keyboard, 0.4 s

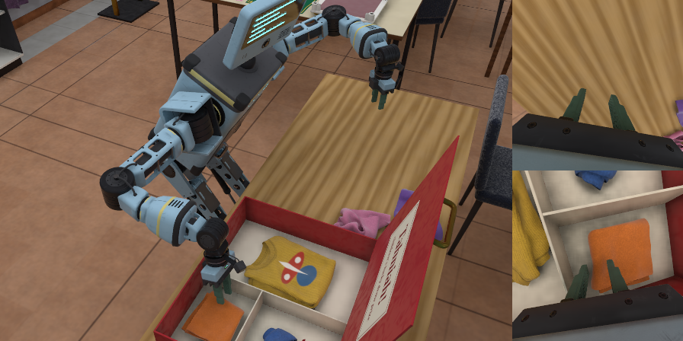R -92 1196 788, 12 95 -27, -43 -20 -88, 34. L 478 1084 1592, 1 100 0, 33 0 -94, 43. Base. Camera 2056, 0 67 74, 100 0 0

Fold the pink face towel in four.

R> a4 r55
